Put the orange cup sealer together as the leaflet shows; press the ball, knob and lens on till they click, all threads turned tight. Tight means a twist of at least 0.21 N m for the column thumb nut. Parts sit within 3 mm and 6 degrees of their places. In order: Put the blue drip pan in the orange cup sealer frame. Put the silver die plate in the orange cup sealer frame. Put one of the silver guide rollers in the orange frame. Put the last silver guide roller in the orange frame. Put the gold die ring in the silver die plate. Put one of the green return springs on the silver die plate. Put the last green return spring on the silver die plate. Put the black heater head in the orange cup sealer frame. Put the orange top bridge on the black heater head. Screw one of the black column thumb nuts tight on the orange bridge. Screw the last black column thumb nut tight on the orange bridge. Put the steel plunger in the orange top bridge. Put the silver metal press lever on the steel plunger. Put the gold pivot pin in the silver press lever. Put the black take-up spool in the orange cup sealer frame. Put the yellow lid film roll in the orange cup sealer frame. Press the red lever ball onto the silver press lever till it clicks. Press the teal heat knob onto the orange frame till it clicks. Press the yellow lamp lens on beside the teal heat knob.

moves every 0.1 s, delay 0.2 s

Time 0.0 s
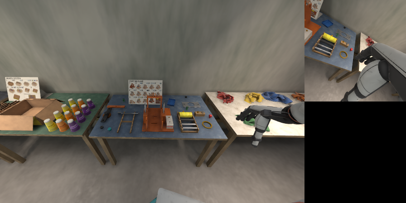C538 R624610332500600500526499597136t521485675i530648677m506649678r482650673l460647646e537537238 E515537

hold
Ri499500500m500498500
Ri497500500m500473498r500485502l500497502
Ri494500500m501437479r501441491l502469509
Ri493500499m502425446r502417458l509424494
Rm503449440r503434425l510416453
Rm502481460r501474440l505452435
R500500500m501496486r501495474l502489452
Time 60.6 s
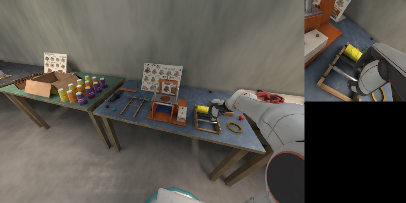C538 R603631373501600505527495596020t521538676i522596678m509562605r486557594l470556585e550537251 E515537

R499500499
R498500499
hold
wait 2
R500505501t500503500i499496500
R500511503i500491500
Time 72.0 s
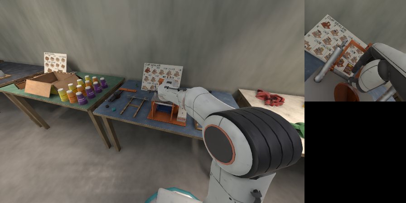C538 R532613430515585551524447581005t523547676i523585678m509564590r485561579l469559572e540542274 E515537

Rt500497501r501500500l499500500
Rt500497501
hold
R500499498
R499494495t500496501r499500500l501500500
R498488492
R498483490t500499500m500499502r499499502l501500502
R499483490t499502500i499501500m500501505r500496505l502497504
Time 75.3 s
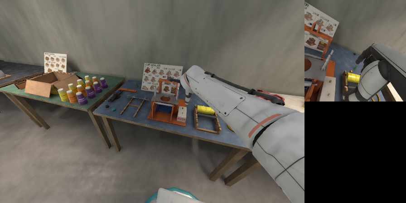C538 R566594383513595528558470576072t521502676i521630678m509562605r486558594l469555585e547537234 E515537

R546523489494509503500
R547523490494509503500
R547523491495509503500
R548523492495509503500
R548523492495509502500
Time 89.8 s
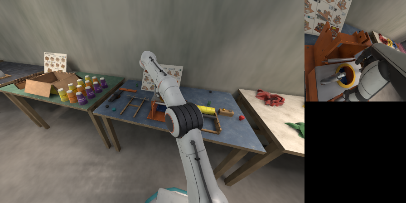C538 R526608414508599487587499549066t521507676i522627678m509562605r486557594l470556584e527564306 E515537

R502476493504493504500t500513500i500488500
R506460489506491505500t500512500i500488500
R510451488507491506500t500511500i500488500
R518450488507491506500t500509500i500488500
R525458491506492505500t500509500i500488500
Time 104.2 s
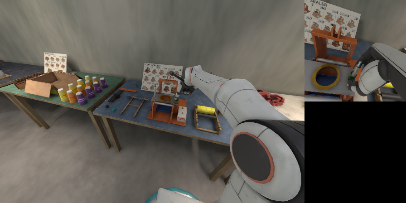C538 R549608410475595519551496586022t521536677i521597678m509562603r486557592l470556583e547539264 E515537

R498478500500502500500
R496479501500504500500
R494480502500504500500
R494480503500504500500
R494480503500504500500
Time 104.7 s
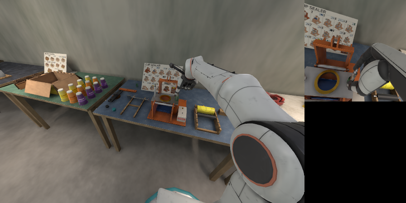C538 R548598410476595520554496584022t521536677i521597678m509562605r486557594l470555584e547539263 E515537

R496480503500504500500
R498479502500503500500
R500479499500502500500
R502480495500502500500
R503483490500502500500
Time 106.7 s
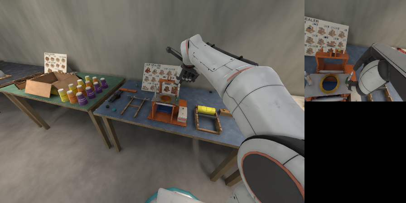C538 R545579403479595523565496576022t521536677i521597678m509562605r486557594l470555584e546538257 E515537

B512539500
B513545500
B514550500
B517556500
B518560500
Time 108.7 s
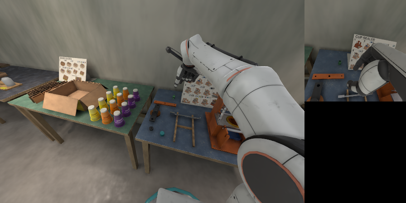C538 R545579402479595523565496576022t521536677i521597678m509562605r486557594l470555584e547538256 E515537

hold
hold
hold
hold
hold
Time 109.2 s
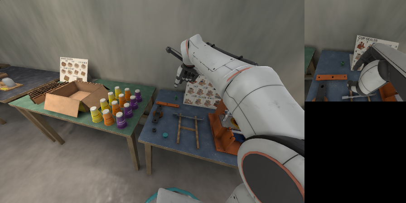C538 R545579402479595523565496576022t521536677i521597678m509562605r486557594l470555584e546538257 E515537

hold
E497501
E479509
E449522
E418535
E402542
E406540
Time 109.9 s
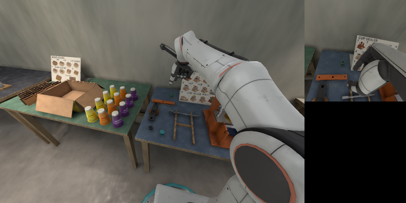C540 R531579406477595521559496581022t521536677i521597678m509562605r486557594l470555584e543537261 E511539

E432530
hold
hold
hold
hold
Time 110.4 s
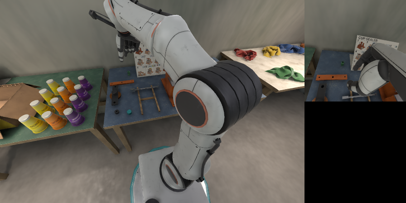C550 R454574404470595510520496598022t521536677i521597678m509562605r486557594l470555584e525533277 E486550

hold
hold
R501501501
R499508508500502500500t500499500i500501500
R496518518500504500500
R493528527500507500500i500501500
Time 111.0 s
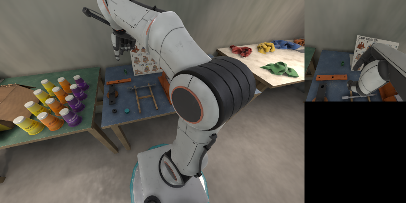C551 R451575404470595509519496598022t521536677i521597678m509562605r486557594l470555584e524532278 E485550

R493533533500511500500
R491535535501514500500
R491535535501516500500
R491535535501517500500
R491535536501518500500
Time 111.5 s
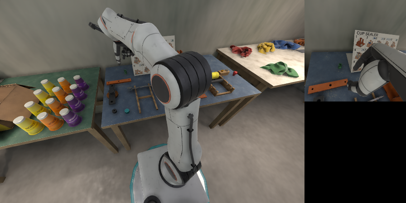C551 R447591421473595514537497593023t521535677i522598678m509562605r486557594l470555584e516536291 E485550

R490535536501518500500
R490535535501516500500
R491533532501513500500
R493530529502511500500
R494528523502508500500
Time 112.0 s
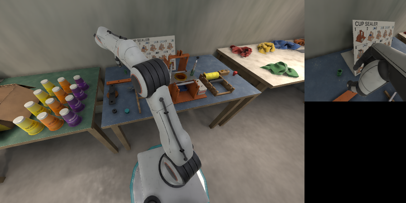C551 R442611440478595521564498577023t521535677i522598678m509562605r486557594l470555584e500550312 E485550

R495526517501504500500
R496522511501502500500
R497516506
R498508502
hold
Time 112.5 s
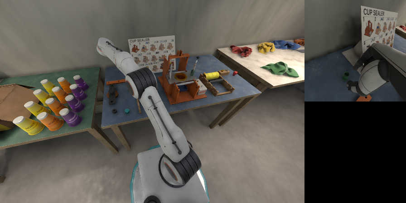C551 R439626451481595524572497570023t521535677i522598678m509562605r486557594l470555584e491566324 E485550

hold
hold
R502504503
R502509507
R502514509
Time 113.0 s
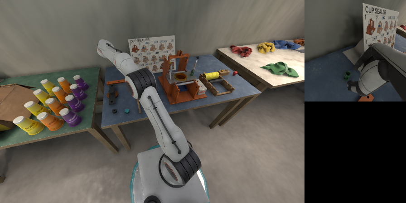C551 R438627451481595525572496570023t521535677i522598678m509562605r486557594l470555584e491566325 E485550

R501514509500500501500
R500513507
R499510505
R499507503
R500505502
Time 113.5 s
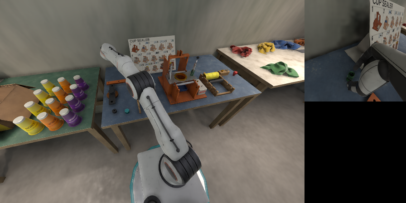C551 R438635456481595524572497570023t521535677i522598678m509562605r486557594l470555584e490572328 E485550

hold
hold
R501498499
hold
Rt500504500i500497500
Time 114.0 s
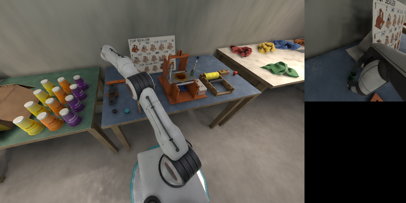C551 R438637457480595524572497570023t521535677i522598678m509562605r486557594l470555584e489574329 E485550

Rt500506500i500495500
Ri500495500
Rt500505500i500495500
Rt500504500i500495500
Rt500504500i500494500
Rt500504500i500494500
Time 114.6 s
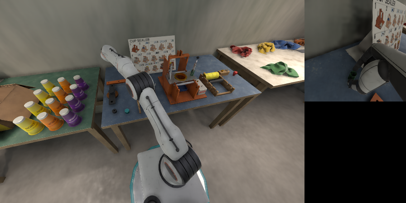C551 R438637457480595524572497570013t521542677i522592678m509562605r486557594l470555584e489574329 E485550

Rt500505500i501494500
Rt500502499i500497499
Rt500506498i501493498m500500497r500500497l500500498
Rt500509497i501491497m500499495r500500496l501500496
R501496500t501509497m500500495r500500496
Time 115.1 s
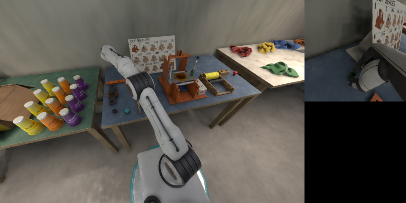C551 R438637457480595524572497570008t521545677i522587679m509562605r486557594l470555584e489573329 E485550

R501493500t501510497i501491497m500500495r500500496l501501496
R501487499m500500496r500500496l501501496
R501483498t501510498m500500496r500501496
R502480496500498500500m500500496r500501496l500501497
R503482494500497500500m500500496r500501496l500501497
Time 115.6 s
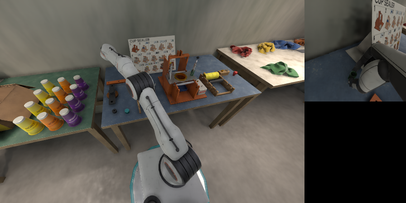C551 R438635457480595524572497570007t521545676i522586678m509562598r486557587l470556578e489573329 E485550

R505482490500496500500t502510498m500500496r500501496l500501497
R507482487500496500500m500501496r499501497l500501498
R509480484500495500500
R511478482499494500500m500502498r499502498l500501499
R514474479499493500500
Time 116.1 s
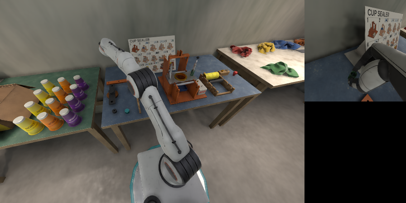C551 R439625453479595524568497574007t521546677i522586678m510562591r486558581l470558573e493565325 E485550

R518470476500491500500
R523466473500489500500
R527465471499488501500
R529465470499487500500
R531466471499487500500
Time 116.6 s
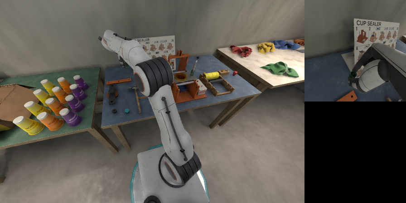C551 R447611441476595520555496583008t521546677i522586678m510564589r486560580l469559572e504548310 E485550

R533467472499486500500
R536468473499486500500
R537470474499486500500
R539471475499486500500
R539474477499487501500
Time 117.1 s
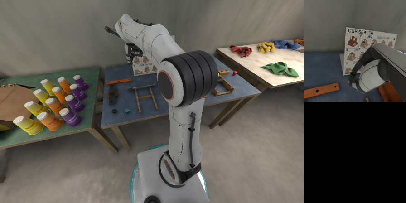C551 R463593425472595513532496595008t521546677i522586678m510564589r486560580l469559572e520535290 E485550

R539476479499487501500
R540478480499488500500
R541479480499488500500
R543481481499488500500
R545482482499488500500
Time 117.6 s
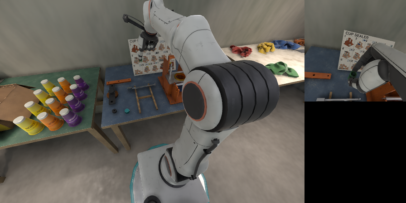C551 R484580413469595507508496600008t521546677i522586678m510564589r486560580l469559572e529532275 E485550

R546484483498489500500
R548485484498490500500
R546488486499491500500
R542491488499492500500
R537493491498494500500
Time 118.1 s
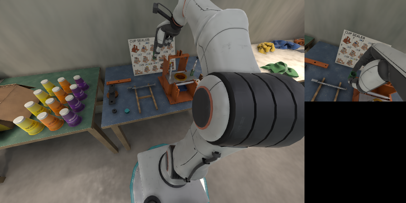C551 R509571403469595500487496599008t521546677i522586678m510564589r486560580l469559572e531532269 E485550

R533496493498495500500
R527498495
R523499496499498499500
R517504497499498499500
R512509498
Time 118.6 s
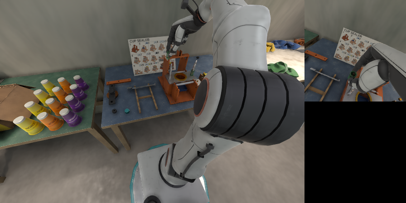C551 R528567398469595497477496597008t521546677i522586678m510564589r486560580l469559572e532532272 E485550

R505512499
R502512499499500500500
R500507499
hold
hold
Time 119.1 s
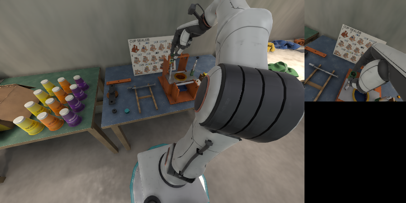C551 R533573397469595495475497597008t521546677i522586678m510564589r486560580l469559572e533532273 E485550

hold
R500500500
R500502502
R500504503
R500504502
R500504501
